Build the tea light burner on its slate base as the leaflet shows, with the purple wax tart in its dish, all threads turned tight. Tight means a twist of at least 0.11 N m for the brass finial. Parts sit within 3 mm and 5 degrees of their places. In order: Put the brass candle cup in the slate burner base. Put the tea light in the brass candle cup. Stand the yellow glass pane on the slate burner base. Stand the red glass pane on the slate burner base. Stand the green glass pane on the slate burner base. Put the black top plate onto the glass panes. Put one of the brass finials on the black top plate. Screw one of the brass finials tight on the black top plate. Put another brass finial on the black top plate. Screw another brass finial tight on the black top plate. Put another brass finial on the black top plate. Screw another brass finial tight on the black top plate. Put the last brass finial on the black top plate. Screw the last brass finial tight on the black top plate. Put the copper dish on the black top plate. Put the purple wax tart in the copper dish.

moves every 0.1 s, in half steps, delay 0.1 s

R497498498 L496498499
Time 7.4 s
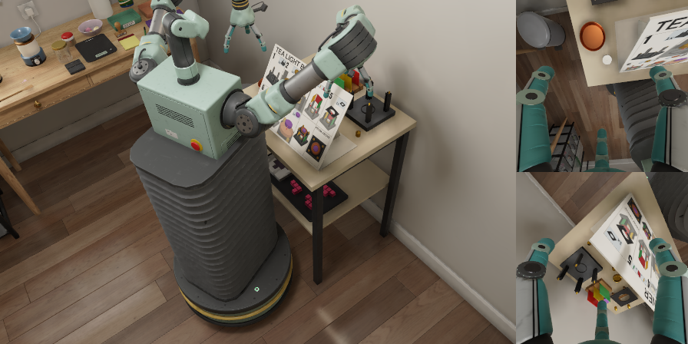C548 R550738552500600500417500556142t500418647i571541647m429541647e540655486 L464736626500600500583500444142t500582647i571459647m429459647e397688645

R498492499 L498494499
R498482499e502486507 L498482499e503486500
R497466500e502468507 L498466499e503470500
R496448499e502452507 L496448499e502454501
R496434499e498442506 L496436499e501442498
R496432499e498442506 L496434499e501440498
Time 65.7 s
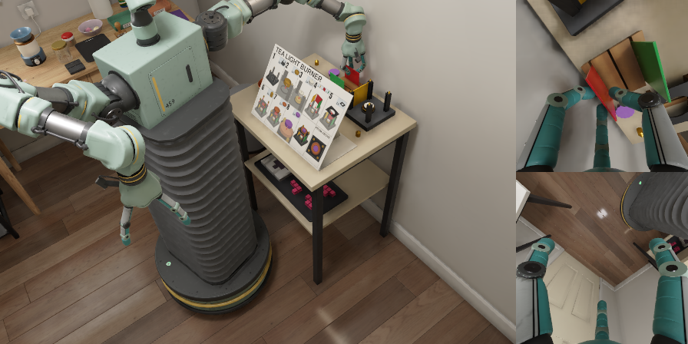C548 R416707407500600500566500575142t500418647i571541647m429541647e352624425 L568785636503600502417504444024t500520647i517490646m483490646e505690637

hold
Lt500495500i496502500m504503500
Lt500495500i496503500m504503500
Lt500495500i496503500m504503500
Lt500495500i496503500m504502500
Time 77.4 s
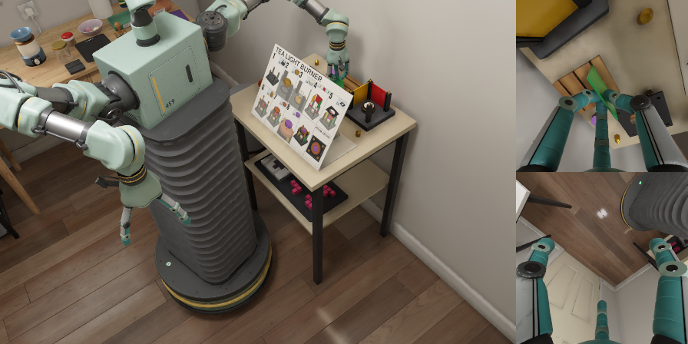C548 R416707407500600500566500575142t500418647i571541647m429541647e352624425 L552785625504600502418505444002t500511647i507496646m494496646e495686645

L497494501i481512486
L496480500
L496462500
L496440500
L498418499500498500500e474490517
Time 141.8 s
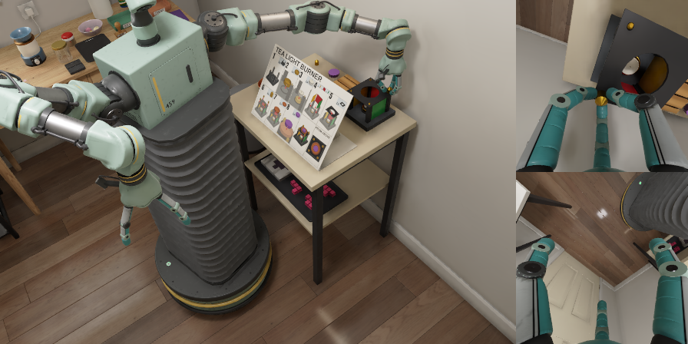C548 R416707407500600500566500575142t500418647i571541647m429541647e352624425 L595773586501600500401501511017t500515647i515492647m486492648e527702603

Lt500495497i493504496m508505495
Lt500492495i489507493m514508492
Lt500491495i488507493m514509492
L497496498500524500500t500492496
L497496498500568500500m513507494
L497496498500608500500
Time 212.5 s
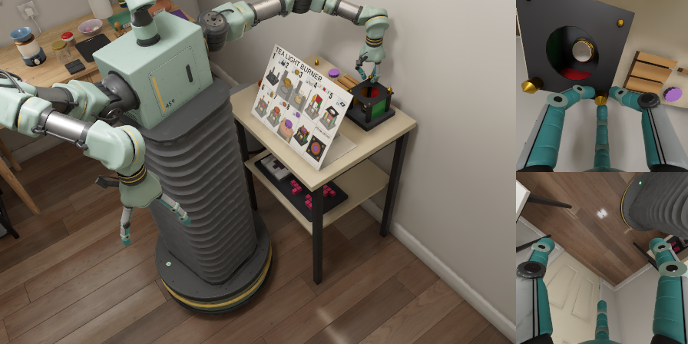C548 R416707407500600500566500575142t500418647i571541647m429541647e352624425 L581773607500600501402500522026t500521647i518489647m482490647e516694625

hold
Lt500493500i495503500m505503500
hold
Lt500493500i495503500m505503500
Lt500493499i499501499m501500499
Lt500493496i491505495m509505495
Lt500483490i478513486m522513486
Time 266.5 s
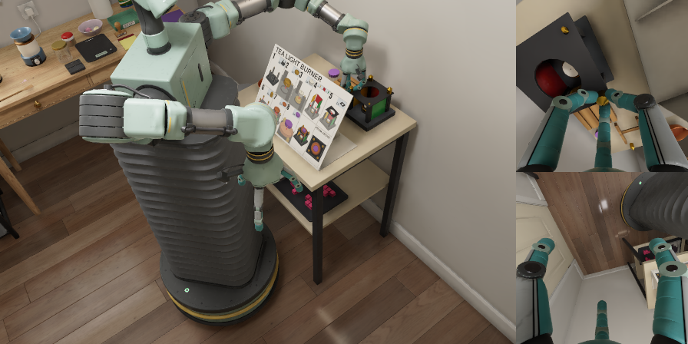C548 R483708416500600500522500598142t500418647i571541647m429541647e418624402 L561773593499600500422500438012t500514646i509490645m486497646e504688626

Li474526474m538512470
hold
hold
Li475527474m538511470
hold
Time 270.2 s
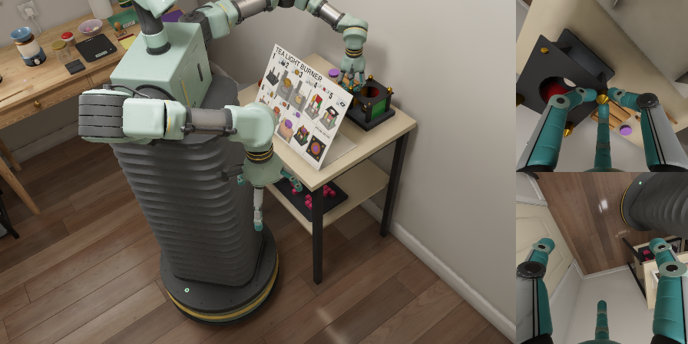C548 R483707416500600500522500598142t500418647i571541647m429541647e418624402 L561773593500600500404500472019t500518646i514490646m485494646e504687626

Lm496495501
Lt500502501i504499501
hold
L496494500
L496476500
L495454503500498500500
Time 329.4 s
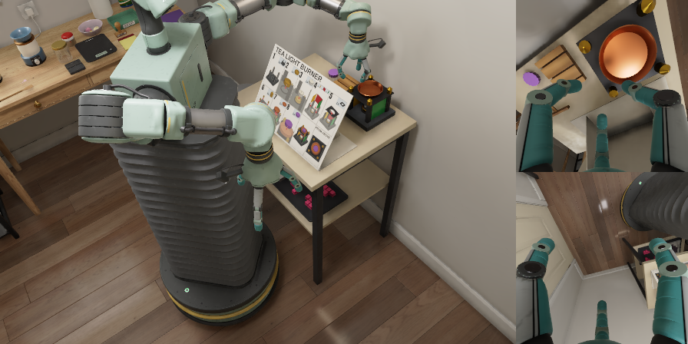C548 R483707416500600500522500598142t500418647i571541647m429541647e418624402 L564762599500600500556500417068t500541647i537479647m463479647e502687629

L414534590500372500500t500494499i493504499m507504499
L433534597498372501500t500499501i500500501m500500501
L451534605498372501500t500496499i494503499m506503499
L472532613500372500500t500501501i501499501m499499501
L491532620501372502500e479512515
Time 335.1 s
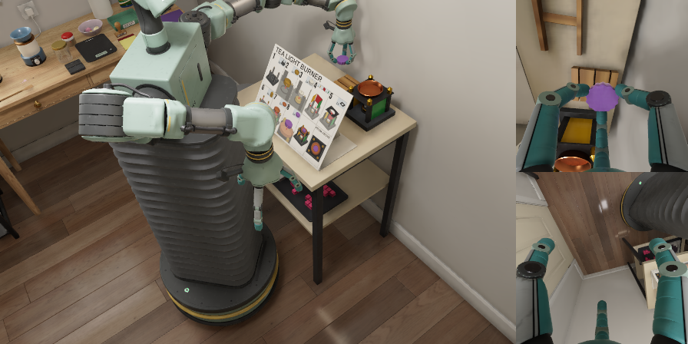C548 R483707417500600500522500598142t500418647i571541647m429541647e418624402 L558773641501600500533500594043t500530646i525486646m476485646e491695640

L547454369
L547454369e568478426
L547454369498500501500
L548458370
L546468371
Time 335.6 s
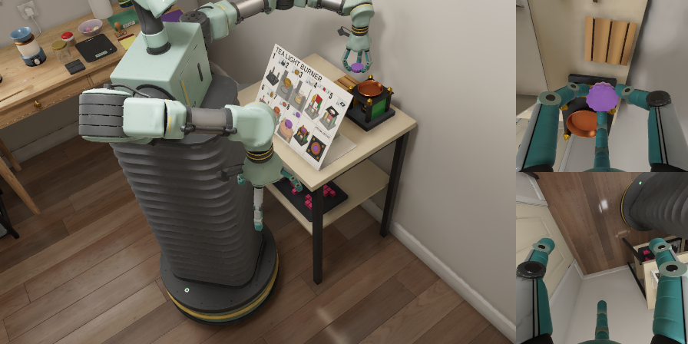C548 R483707417500600500522500598142t500418647i571541647m429541647e418624402 L570764611500600500533500594043t500530646i525486646m476485646e502691628

L540488389500500500500
L527514421
L514526454
hold
hold
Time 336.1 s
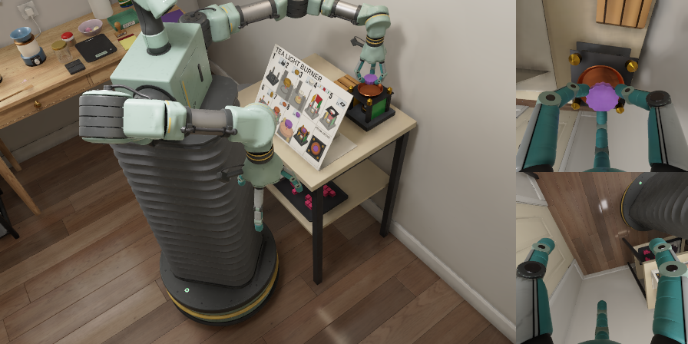C548 R483708416500600500522500598142t500418647i571541647m429541647e418624402 L578763591500600500533500595043t500530646i525486646m476485646e511691612

hold
hold
hold
hold
hold
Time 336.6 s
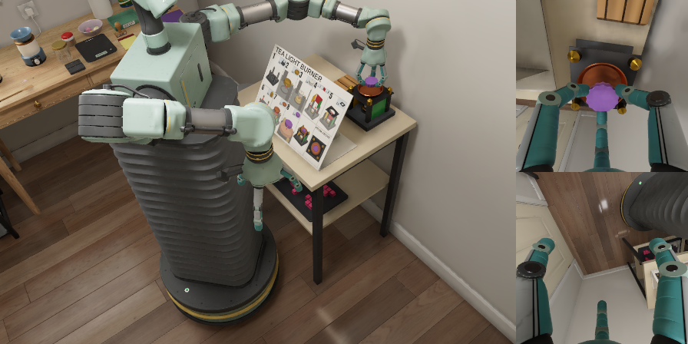C548 R483707416500600500522500598142t500418647i571541647m429541647e418624402 L578764590500600500533500595043t500530646i525486646m476485646e512692612

hold
L497498502
hold
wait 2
L496514500
L494528501502500499500
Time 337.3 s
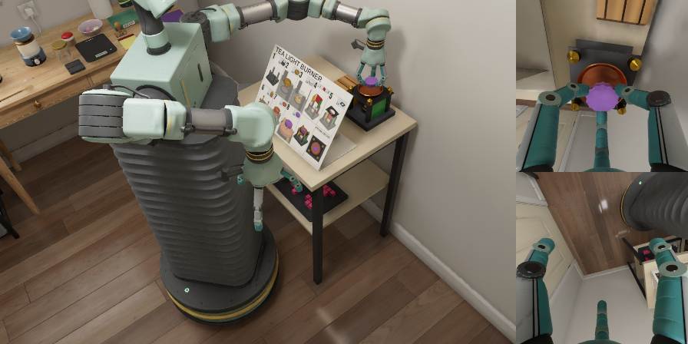C548 R483707416500600500522500598142t500418647i571541647m429541647e418624402 L578764590500600500533500595043t500530646i525486646m476485646e512692612

L494534501
L496530500i490507496m510507496
L497522499
L497518499
hold
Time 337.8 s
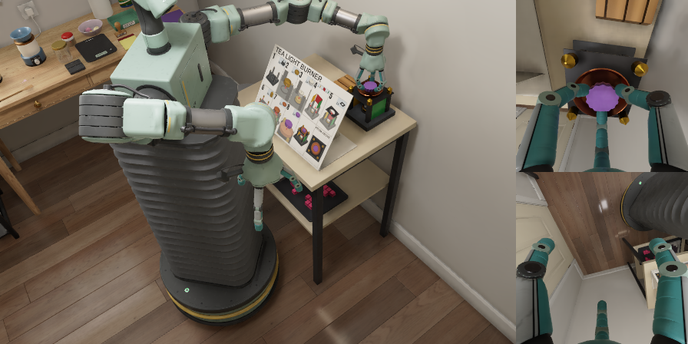C548 R483707416500600500522500598142t500418647i571541647m429541647e418624402 L578770590500600500533500594043t500530646i525486646m475486646e512696611

hold
hold
L496498500
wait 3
Lt500493498i492505497m508505497
Lt500498499i497502499m503502499
Lt500501500i501500500m499500500
Lt500502500i502499500m498499500
L497496499
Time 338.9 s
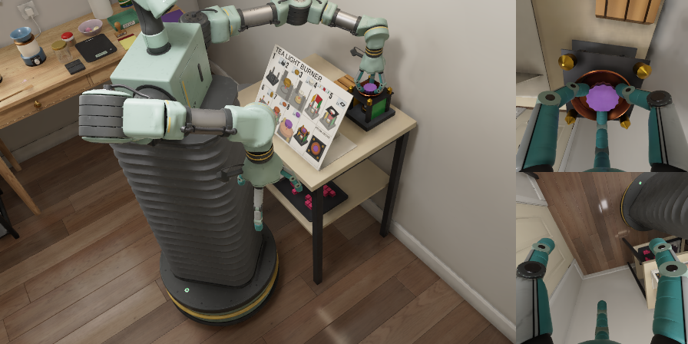C548 R483707416500600500522500598142t500418647i571541647m429541647e418624402 L578772590500600500533499595045t500532646i526485646m474485646e512696611

Lt500501500
L497492499
L496478500i501499500
L496456500
L496426500
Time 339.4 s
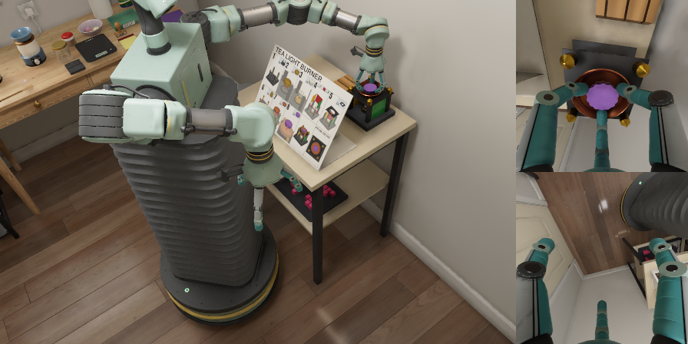C548 R483707416500600500522500598142t500418647i571541647m429541647e418624402 L578770590500600500533499594048t500533646i528484646m473485646e512696611

L496398498m498499500
L493376492i501499500
L490364487
L488364484
L488372484
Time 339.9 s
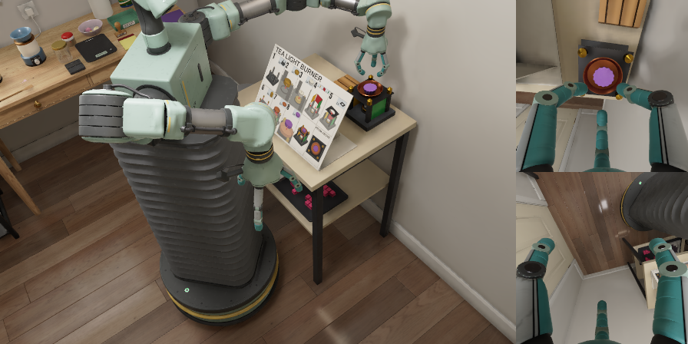C548 R483707416500600500522500598142t500418647i571541647m429541647e418624402 L578751589501600500533499595050t500533646i529484646m472484646e511685614

L489396486
L490422487
L493454492
hold
L497490499498500501500
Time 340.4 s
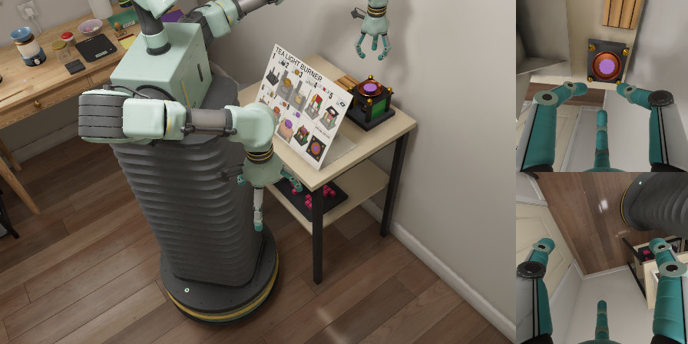C548 R483707416500600500522500598142t500418647i571541647m429541647e418624402 L576731586501600500533499594051t500533646i529483646m471484646e510673613

hold
hold
hold
hold
hold
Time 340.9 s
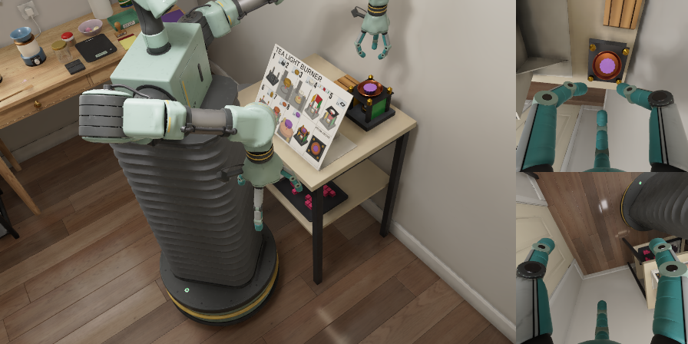C548 R483707416500600500522500598142t500418647i571541647m429541647e418624402 L576730586500600500533500595051t500533646i529483646m471484646e510673613

hold
hold
hold
hold
hold
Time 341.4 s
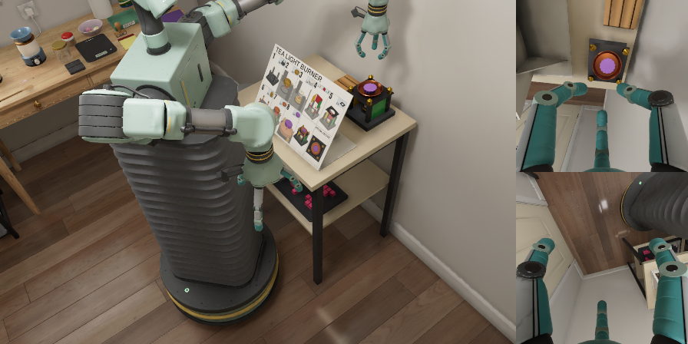C548 R483707416500600500522500598142t500418647i571541647m429541647e418624402 L576730586500600500533500595051t500533646i529483646m471484646e510673613

done
